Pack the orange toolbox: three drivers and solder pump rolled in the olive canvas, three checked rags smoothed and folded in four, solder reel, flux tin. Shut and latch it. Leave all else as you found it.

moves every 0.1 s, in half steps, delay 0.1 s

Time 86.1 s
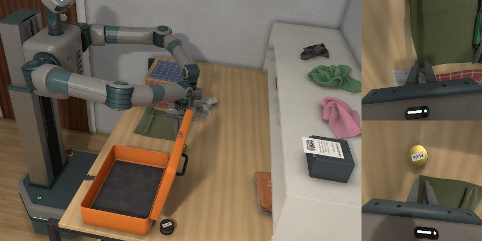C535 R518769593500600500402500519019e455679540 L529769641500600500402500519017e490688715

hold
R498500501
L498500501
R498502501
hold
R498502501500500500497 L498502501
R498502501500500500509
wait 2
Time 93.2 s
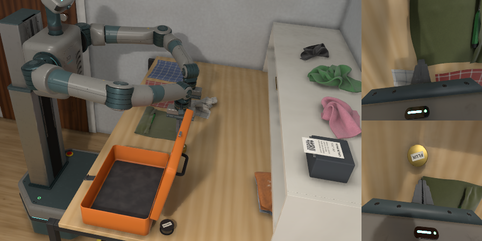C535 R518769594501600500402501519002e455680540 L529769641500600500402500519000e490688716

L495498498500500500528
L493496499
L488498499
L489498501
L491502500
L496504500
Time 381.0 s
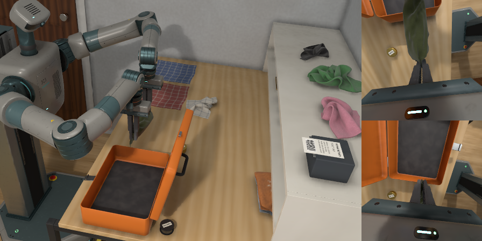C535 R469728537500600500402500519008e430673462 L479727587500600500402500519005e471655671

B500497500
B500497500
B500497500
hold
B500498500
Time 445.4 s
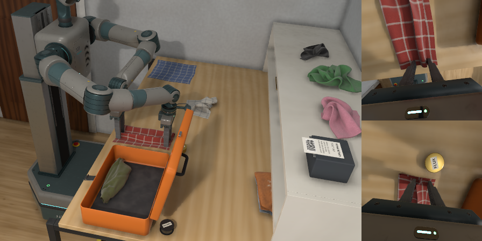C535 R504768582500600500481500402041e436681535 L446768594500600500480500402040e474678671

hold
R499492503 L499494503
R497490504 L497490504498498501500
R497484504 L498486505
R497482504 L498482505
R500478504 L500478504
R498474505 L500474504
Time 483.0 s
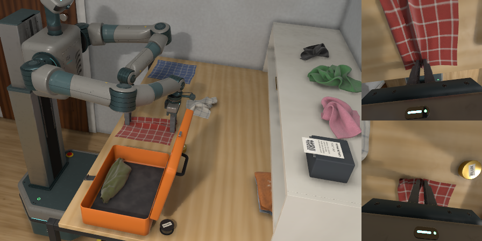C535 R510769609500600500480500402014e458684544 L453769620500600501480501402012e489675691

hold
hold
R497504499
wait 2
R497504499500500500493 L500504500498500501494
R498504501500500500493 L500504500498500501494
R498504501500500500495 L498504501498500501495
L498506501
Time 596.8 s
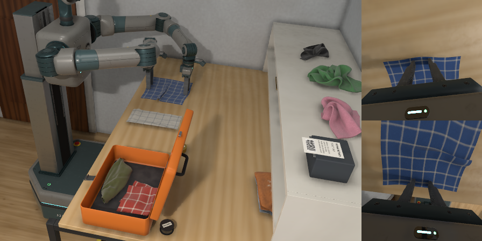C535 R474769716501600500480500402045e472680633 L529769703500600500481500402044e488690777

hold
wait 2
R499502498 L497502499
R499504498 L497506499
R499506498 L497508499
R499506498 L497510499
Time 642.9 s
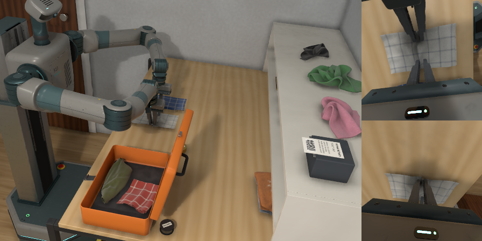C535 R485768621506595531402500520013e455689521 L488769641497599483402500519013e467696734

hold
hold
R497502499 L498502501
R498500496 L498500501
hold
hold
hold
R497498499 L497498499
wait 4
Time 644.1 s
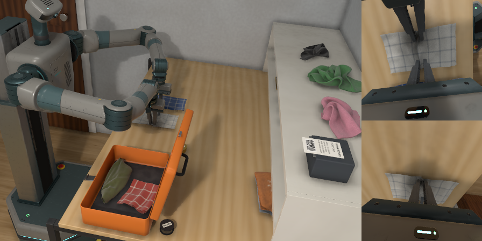C535 R485768621506595531402500520013e455689521 L488768642497599483402500519013e467696734

R499498498500500500494 L499498498500500500494
R499498498500500500494 L499498498500500500494
L499498498500500500495
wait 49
R497496499 L497496499
R497492499 L497492499
R497484499 L497484499
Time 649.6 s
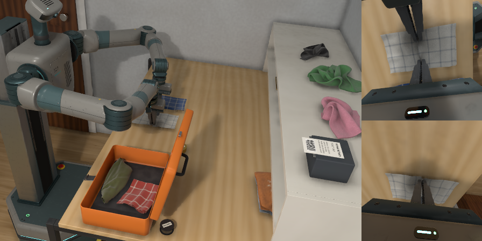C535 R485768621506595530402500520005e455689521 L488768642497598483402500519003e467696734

R497476499 L497476499500500500495
R496468497 L497468499
R498464496499500498495 L497464499
R499460498 L497462499
R497460499 L499460498
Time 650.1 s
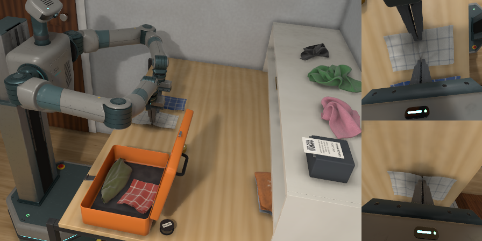C535 R485762621507595530402500520002e455685520 L488762642497598483402500519002e467693735

R497456499 L497456499
R496452497500498500500 L499452498
R497448499 L497446499
R496444500 L497444499
R497442499 L497442499
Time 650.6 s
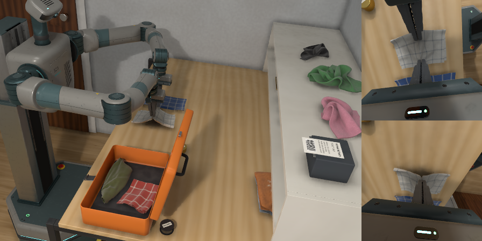C535 R484753621506595530402500519002e455679520 L488753642497598483402500519002e467688735

R496442497 L499440498
R498440496 L498440496e504466491
R497438495 L497438495
R497436490 L496436488
R496434484 L496436484
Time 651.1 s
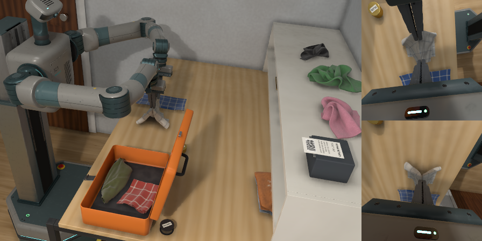C535 R484739621506595530402500519002e453672519 L488739641497598483402500519002e467681734

R495434478 L495434478
R496434475e483460482 L494432476
R496436475e484464483 L494434476
R495442478 L495440478
R495454482 L495456482
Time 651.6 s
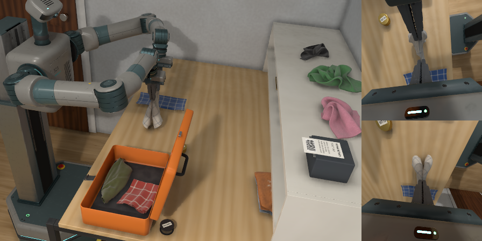C535 R484725616506595530402501519002e450664516 L488725637497598483402500519002e469674729

R496468488 L497470486
R496482493
L498492496
hold
hold
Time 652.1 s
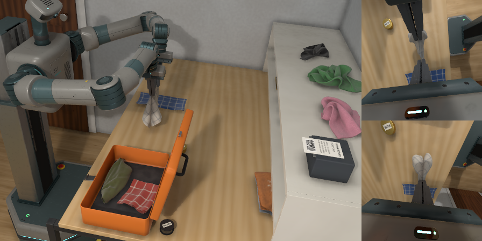C535 R483721614506595530402500519002e449662515 L488721635496598483402500519002e470672727

hold
hold
hold
hold
hold
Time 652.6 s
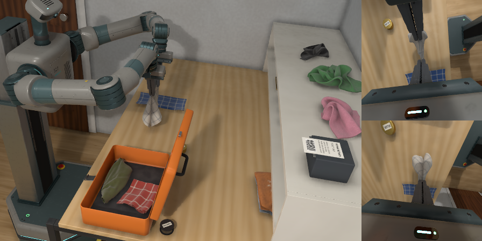C535 R483721614506595530402500519002e449662515 L488721635497598483402500519002e470672727

hold
hold
hold
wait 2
R498496496498500501500 L496498497497500499500
R497494495494500501500 L494498494493500499500
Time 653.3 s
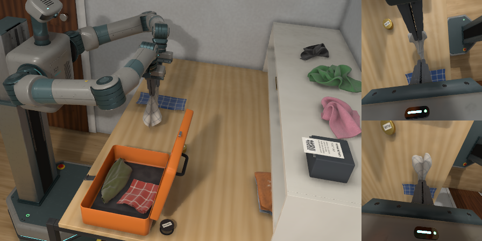C535 R483721614506595530402500519002e449662515 L488721635497598483402500519002e470672727

R493490490484500504500 L492500489483500502500
R489484488475500504500 L489500483475500504500e485522531
R487480484469502505500 L487502480470500507500
R489476483464502506500 L488502477465502507500
R487476480463500506500 L487504475461502507500
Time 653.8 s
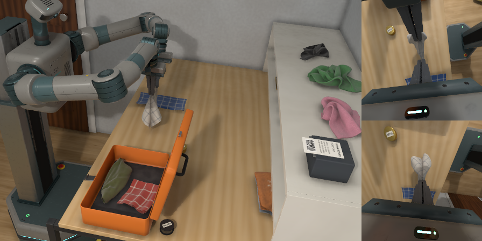C535 R482718612503599513402500520002e450654523 L486722632493594466402500519002e467677734

R487476480461500507500 L486504474461500507500
R485478481462500509500 L485504472461500507500
R485478481461500507500 L482502471461500507500
R485480481461500507500 L483504468461500507500
R486480483461500507500e501468581 L483504468461500507500
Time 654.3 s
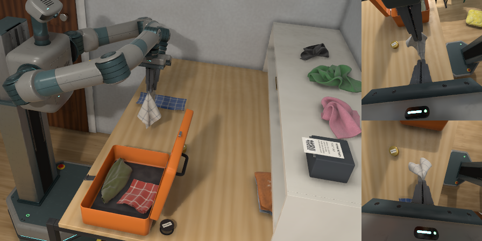C535 R479713608497599484402500520002e451645539 L483723626488580441402500520002e461689743

R487484484461500507500e495462584 L483504468461500507500
R488482486461500507500e488456588 L484504470461500507500
R488484486464500506500e483454586 L485504472463500506500
R489484488469500505500e479458579 L486504474467500506500
R490488490477500503500e481468562 L489502479475498504500
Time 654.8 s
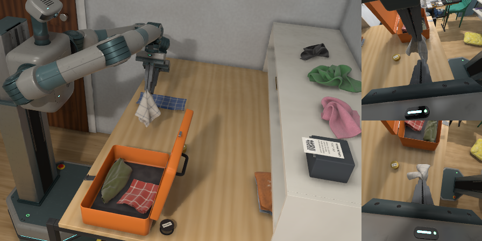C535 R477710605491590458402500520002e448636557 L480725620484559421402500520002e455700748

R493492490484500504500e486478546 L491502484484498504500
L495500491492500502500
L497498495
hold
hold
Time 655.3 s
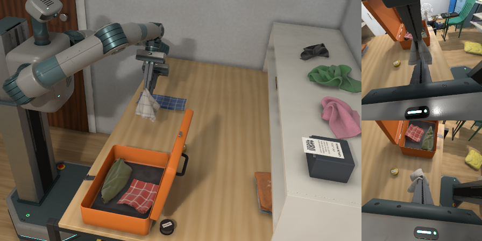C535 R477710604490587451402500520002e446632562 L479725618483553417402500520002e454703749

hold
hold
hold
R497498499
hold
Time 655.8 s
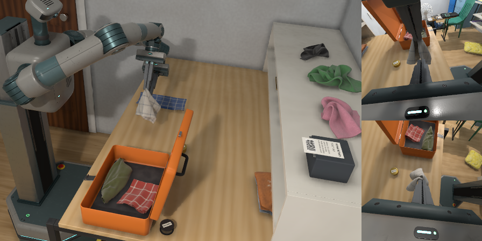C535 R477710604490587451402500520002e446632562 L479725618483553417402500520002e454703749

hold
hold
hold
hold
hold
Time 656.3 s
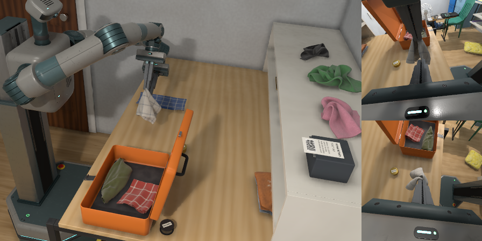C535 R477710604490587451402500520002e446632562 L479725618483553417402500520002e454703749

hold
hold
hold
hold
hold
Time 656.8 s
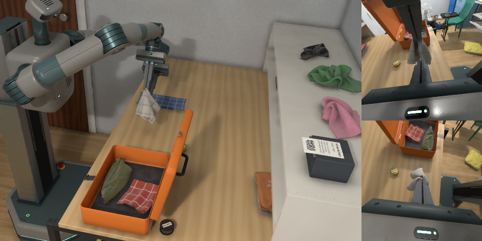C535 R477710604490587451402500520002e446632562 L479725618483553417402500520002e454703749

hold
hold
hold
hold
hold
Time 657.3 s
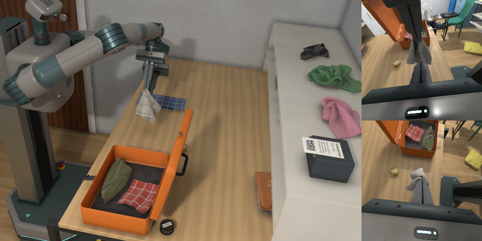C535 R477710604490587451402500520002e446632562 L479725618483553417402500520002e454703749

hold
hold
hold
hold
hold
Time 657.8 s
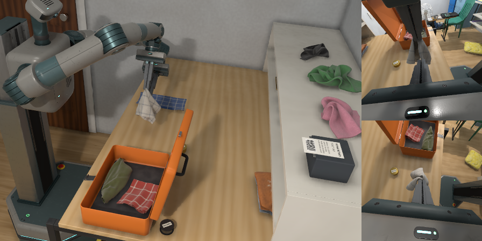C535 R477710604490587451402500520002e446632562 L479725618483553417402500520002e454703749

hold
hold
hold
hold
hold
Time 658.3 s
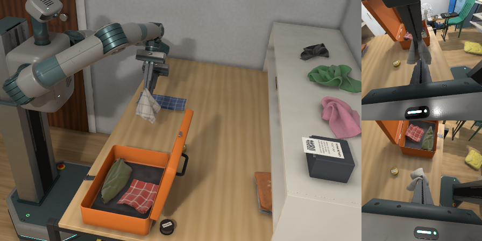C535 R477710604490587451402500520002e446632562 L479725618483553417402500520002e454703749

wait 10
R498496496504500498500 L499496498504500498500
R502496495508500498500 L502492499508500498500
R505492493518500495500 L508484498518500495500
R510492490527500495500 L513476500527500495500
R513490486533500494500 L516470500535500493500
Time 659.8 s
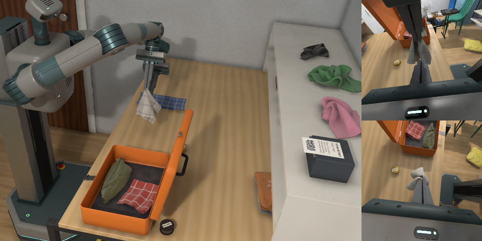C535 R478709603492592461402500520002e446631556 L481722618484562423402500520002e457699746

R515488485536500492500 L519466501539500493500
R517488484538500491500e499504439 L521464500541498492500e546424446
R517486486541500492500e490512401 L522464502541498492500e543420441
R517488486541498492500 L521464500540500490500
R517486486543500491500 L521462500541500492500
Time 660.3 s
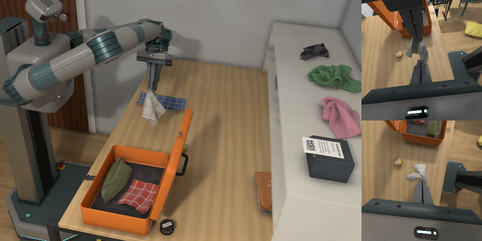C535 R482706601498599486402500519002e443632535 L486716619489581442402500519002e467683735

R519488485541500492500 L522460495541500492500
R519486485541500492500 L523458492541500492500
R521486484541500492500 L522456490540500490500
R522486486541500492500 L521456489542500489500
R522486486541500492500 L521456489543500491500
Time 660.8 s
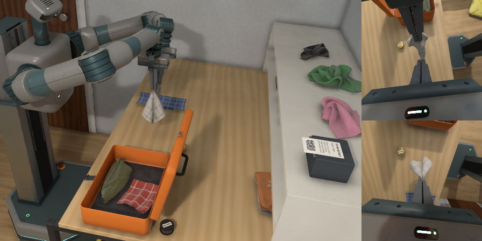C535 R488704598504598520402501519002e440640514 L491706617494596472402500520002e474666717

R522486486539500493500 L523456488541500492500
R522486486539500493500 L521460489538498491500
R518488488535500493500 L520462491534498491500e504440414
R513490491527500495500 L513470495526500493500e501454434
R507492496518500495500 L510480497518500495500
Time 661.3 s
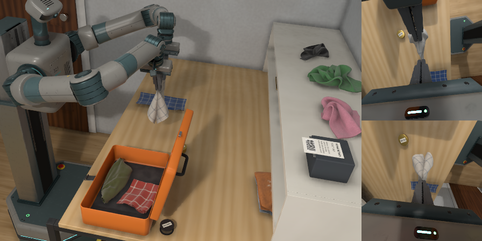C535 R492702595509590544402500519002e436651499 L496699615499600497402500519002e476652698

R504494500 L503490501
L501494502504500498500
hold
L498498501
hold
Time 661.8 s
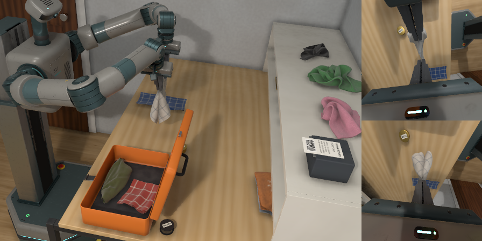C535 R493701595510588546402501520002e435652497 L497698615500600500402500519002e476650695

hold
hold
L496500502
R497498504
hold
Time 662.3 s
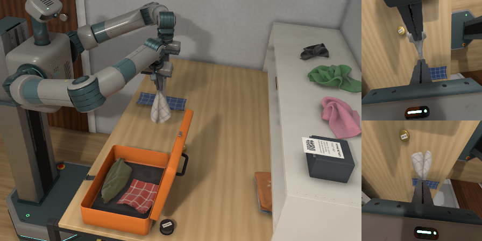C535 R493701595510588546402501520002e435652497 L496698615500600500402500519002e476650695

hold
hold
L498498501
hold
hold
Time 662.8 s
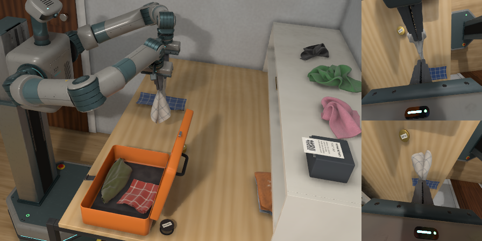C535 R493701595510588546402501520002e435652497 L496698615500600500402500519002e476651695

hold
hold
hold
R497500499500500500522
hold
hold
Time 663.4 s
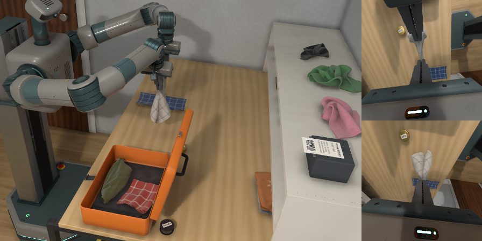C535 R492701595510588546402501520024e435652497 L496698615500600500402500519002e476651695

R498498501
hold
hold
hold
hold
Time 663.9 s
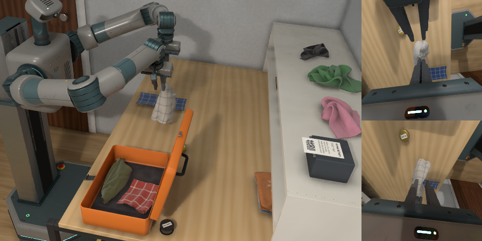C535 R493701595510588546402501520024e435652497 L496698615500600500402500519002e476651695

hold
hold
hold
hold
hold
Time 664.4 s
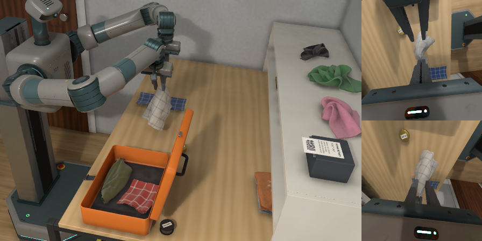C535 R493701595510588546402501520024e435652497 L496698615500600500402500519002e476651695

R495498496500498500500 L498496501500496500500
R494496489499496498500 L501494502500490500500
R493496474496492497500 L505490502500482500500
R491494462495490496500e487500484 L509486500500472500500
R488494452494488497500e482500480 L513482500500466500500
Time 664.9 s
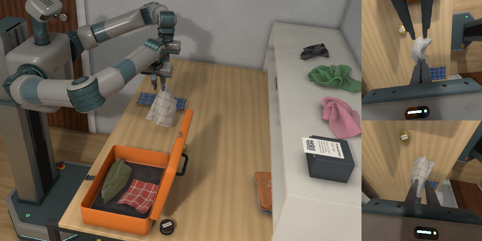C535 R492701592509589545401502517024e434653495 L497697615500600500401500512002e475650695

R488492448493486495500e481500478 L515478499500460500500
R487494446493484495500 L516478500500458500500
R488494448493484495500 L514480501500458500500
R488500452491482496500 L513484500500458500500
R489504458490480494500 L512488496500458500500
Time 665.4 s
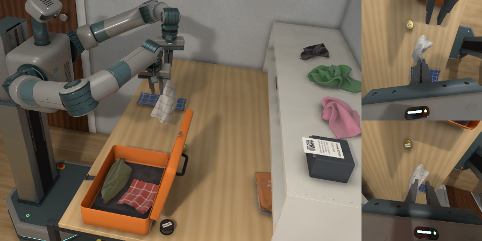C535 R490700580508591541400507504024e429653489 L501693615500600500402500479002e474647693

R490510465490478494500 L510490493499458498500e497486486
R492514468490476494500 L508494494499458498500e497486486
R493516470490476494500 L508494494499458498500
R492518472488474495500 L508496494500458500500
R493518474488476495500 L508498494500458500500
